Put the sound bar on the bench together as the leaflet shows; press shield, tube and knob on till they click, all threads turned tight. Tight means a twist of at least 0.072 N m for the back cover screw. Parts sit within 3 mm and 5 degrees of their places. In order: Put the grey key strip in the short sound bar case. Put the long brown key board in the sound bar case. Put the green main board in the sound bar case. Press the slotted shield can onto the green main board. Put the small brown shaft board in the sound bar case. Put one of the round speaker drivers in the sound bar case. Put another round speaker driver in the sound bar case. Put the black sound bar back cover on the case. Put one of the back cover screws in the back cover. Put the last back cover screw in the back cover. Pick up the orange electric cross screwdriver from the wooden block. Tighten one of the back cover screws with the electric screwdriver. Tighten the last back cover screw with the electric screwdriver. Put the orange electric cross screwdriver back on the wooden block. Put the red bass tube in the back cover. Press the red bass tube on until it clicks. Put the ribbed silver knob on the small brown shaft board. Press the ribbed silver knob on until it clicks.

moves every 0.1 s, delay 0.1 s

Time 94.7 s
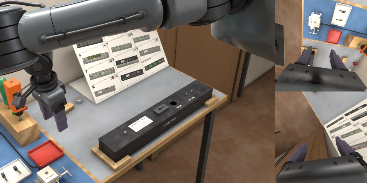C536 R538651598500600500407500463094e583620524 L437660441506600506430500572061e445561371

L468477531504501496500
L468476531504501496500
L468477531504502496500
L467476531504502497500
L468477531503501497500
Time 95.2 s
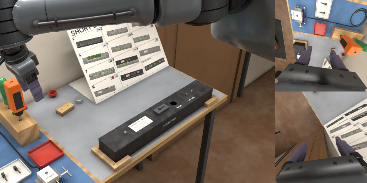C536 R538651598500600500407500463094e583620524 L420647458514598513432500574061e440557385

L469478531503501496500e495488543
L470483530503501496500e497484548
L470490527503501497500e500487550
L477507522503501498500e504501544
L484520515e506512535
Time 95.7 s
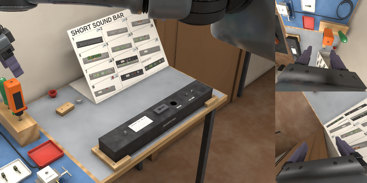C536 R537651598500600500407500463094e583620524 L403639475522596518434500575061e439551409

L492524506e505514521
L496519502e503511510
L498511500
hold
hold
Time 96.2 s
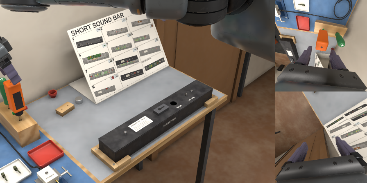C536 R538651598500600500407500463094e583620524 L400648478522596519434500575061e441557421

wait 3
L500500501
hold
L500500501
hold
hold
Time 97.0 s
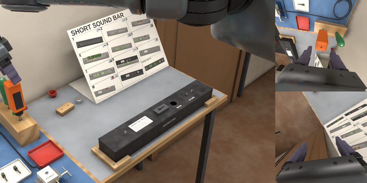C536 R538651598500600500407500463094e583620524 L400648478522596519434500575061e441557421

L501505500501500499500
L502512500
L501522500
L500531501
L501536501
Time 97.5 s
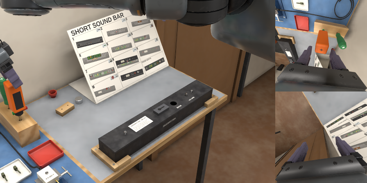C536 R538651598500600500407500463094e583620524 L400653478523595520434500575061e442560422

L501534500
L500525500
L499515500
L499507500
hold
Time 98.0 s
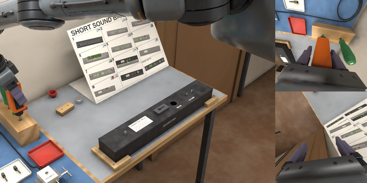C536 R538651598500600500407500463094e583620524 L401668478523595520434500575061e446570430

hold
L500500500500500500460
L500500500500500500460
L500500500500500500460
hold
L500500500500500500460
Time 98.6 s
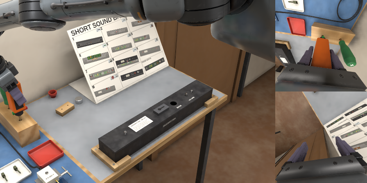C536 R538651598500600500407500463094e583620524 L401669478523595520434500575047e446571430

L500500500500500500490
L500500500500500500490
L500500500500500500490
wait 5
L500492500
L500482500
L499466500
L500455500
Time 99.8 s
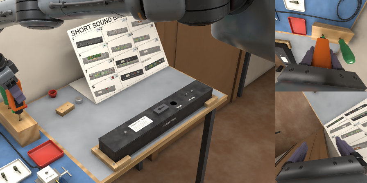C536 R538651598500600500407500463094e583620524 L401666478523595520434500575046e445568428

L507455502
L517464505
L531480509e493486473
L542492512e497494473
L549497515e498499479
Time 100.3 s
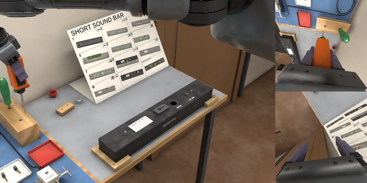C536 R538651598500600500407500463094e583620524 L408647480522595520434500575046e440556414

L550499515
L550500515
L551501514
L550499515
L550499515
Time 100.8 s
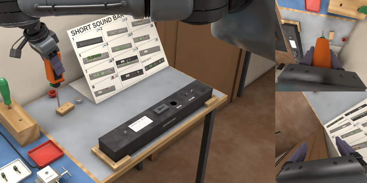C536 R538652598500600500407500463094e583620524 L436646488522595520434500575046e439558406

L550500515e501503508
L550500515e501503514
L550500515e502504518
L550499515
L550500514
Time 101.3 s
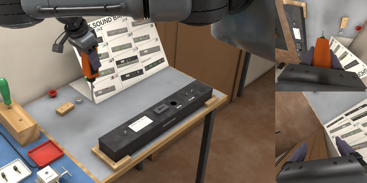C536 R538651598500600500407500463094e583620524 L464647496522595520434500575046e440560412

L550500514
L550500515
L551500515
L550500515e512505534
L550500515e514502536
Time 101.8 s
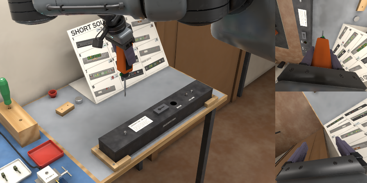C536 R538651598500600500407500463094e583620524 L492647504523595520434500575046e444565427

L549499515
L550499515
L550500515
L551500514
L550500514
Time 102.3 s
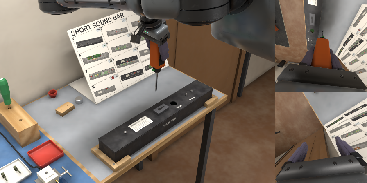C536 R538651598500600500407500463094e583620524 L520648512523595520434500575046e454568447

L550499515
L548499514
L544500513e533501530
L531501509e525499521
L518500506
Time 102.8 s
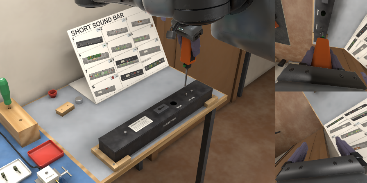C536 R538651598500600500407500463094e583620524 L547648520523595520434500575046e471571465

L508500502
hold
hold
hold
L499502501
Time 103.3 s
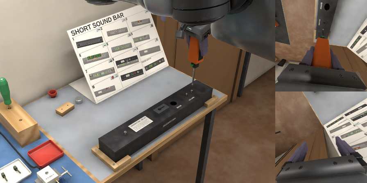C536 R538651598500600500407500463094e583620524 L552649521523595520434500575046e475571468

L500505501
L500507501
L500507501
L500505500
L500504500
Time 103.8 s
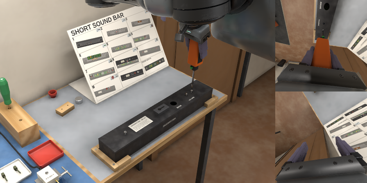C536 R538651598500600500407500463094e583620524 L551652522523595520434500575046e476573468

L500505500
L500505500
L500505500
L499506500
L499507500
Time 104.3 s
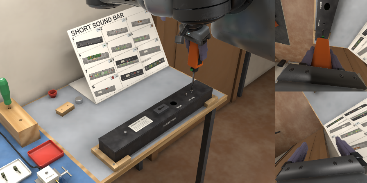C536 R538651598500600500407500463094e583620524 L552654522523595519434500575046e476574468

hold
hold
hold
hold
hold
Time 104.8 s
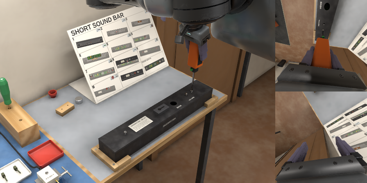C536 R538652598500600500407500463094e583620524 L552654522523595519434500575046e476574468

L500507499
hold
hold
L499506500
hold
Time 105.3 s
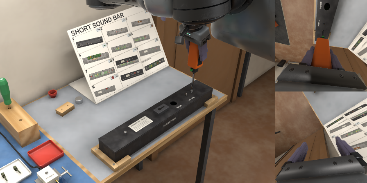C536 R538651598500600500407500463094e583620524 L552654522523595519434500575046e476574468

hold
hold
L500507499
hold
hold
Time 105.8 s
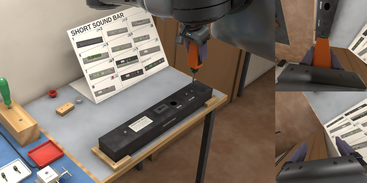C536 R538651598500600500407500463094e583620524 L552654522523595519434500575046e476574468

hold
hold
hold
hold
L499507500
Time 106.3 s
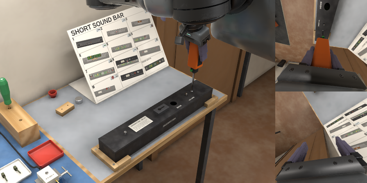C536 R538651598500600500407500463094e583620524 L552655522523595519434500575046e476574468

hold
hold
hold
hold
hold
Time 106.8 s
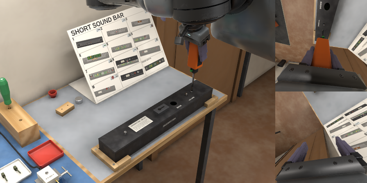C536 R538651598500600500407500463094e583620524 L552655522523595519434501575046e476575468

hold
hold
hold
hold
hold
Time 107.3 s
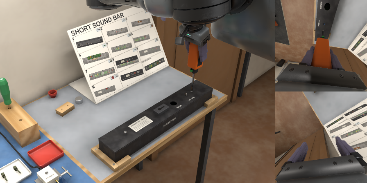C536 R538651598500600500407500463094e583620524 L552655522522595520433500575046e476575468

hold
hold
hold
hold
hold
L500505499501500500500
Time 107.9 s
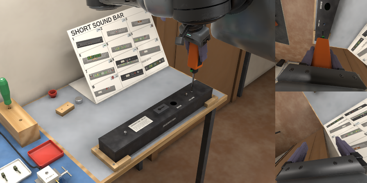C536 R538651598500600500407500463094e583620524 L552655522523595520433501574046e476575468

L500504499501498500500
L499502500501496500500
L499501500501495500500
L499500500500495500500
L499498501500496500500
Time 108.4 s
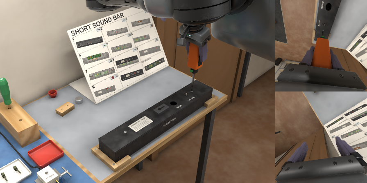C536 R538651598500600500407500463094e583620524 L551655522521595522429500570046e476575467

L500491500
L499482499
L494474495
L486471488
L476479478500501500500e475486483
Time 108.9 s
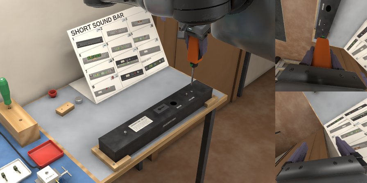C536 R538651598500600500407500463094e583620524 L550646520521595522427500569046e474572467

L468491469500502500500e467492472
L462499464e464498463
L461502464499502500500e466501459
L461503464e469501456
L462503464500502500500e470498452
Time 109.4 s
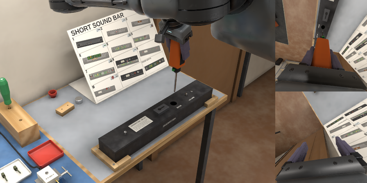C536 R538651598500600500407500463094e583620524 L531643503521595521429500571046e457569451

L462503463500502500500e473495449
L462502464500502500500
L461502463499502500500
L462503463499502500500
L461503464
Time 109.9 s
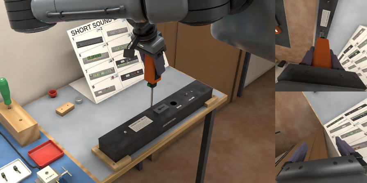C536 R538651598500600500407500463094e583620524 L509645482522595520432500573046e443567421

L462502464500502500500
L465502467
L471503472500501501500e502491456
L481507483e502494474
L491510493
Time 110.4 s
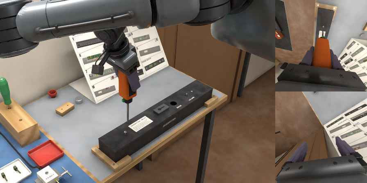C536 R538651598500600500407500463094e583620524 L491647465522595520434500575046e440564390

L497507498499500500500
hold
hold
hold
L500502500
L500504500
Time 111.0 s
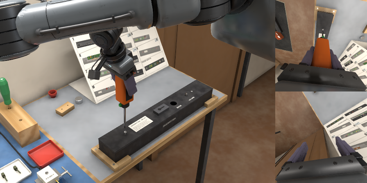C536 R538651598500600500407500463094e583620524 L490649464522596519434500575046e441564388

L501505500
L501505500
L500505500
L499505500
L500505500
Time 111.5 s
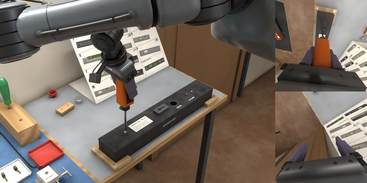C536 R538651598500600500407500463094e583620524 L490652464522596519434500575046e441566388

L500505500
L500505500
L500507500
hold
hold
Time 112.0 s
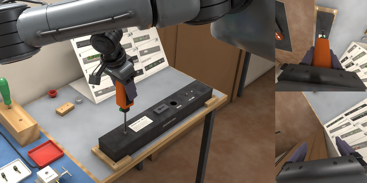C536 R537651598500600500407500463094e583620524 L490654464522596519434501575046e441566389

hold
hold
hold
L501507499
hold
